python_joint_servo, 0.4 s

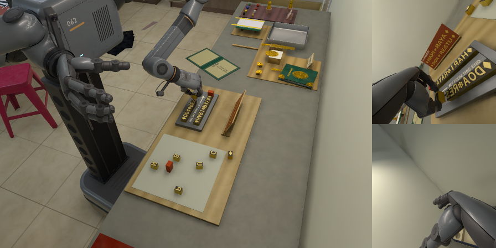R joints -38 95 63 140 -143 59 -21, 515 -279 522, 89 43 -12, 44 -90 4, 96, tips 17 -13 122, 29 106 123, 6 107 125, -18 107 121. L joints 59 59 -110 135 19 -108 121, 378 219 70, -8 43 -90, -91 -40 -11, 9, tips 17 -28 123, 25 -64 125, 6 -44 69, -13 -41 61. Torso joints 712. Camera 864 -556 849, -39 56 -73, 85 53 -5
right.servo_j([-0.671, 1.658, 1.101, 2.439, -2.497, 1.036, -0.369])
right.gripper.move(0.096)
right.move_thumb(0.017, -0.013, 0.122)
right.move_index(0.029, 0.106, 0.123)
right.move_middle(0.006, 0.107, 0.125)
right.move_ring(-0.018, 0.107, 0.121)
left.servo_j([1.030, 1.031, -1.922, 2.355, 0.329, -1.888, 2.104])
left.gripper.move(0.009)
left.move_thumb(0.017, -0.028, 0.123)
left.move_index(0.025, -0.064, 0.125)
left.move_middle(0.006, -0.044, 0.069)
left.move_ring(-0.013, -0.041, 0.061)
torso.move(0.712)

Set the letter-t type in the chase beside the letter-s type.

left.servo_j([1.011, 1.037, -1.933, 2.345, 0.284, -1.878, 2.145])
left.gripper.move(0.000)
left.move_thumb(0.017, -0.031, 0.123)
left.move_index(0.025, -0.059, 0.124)
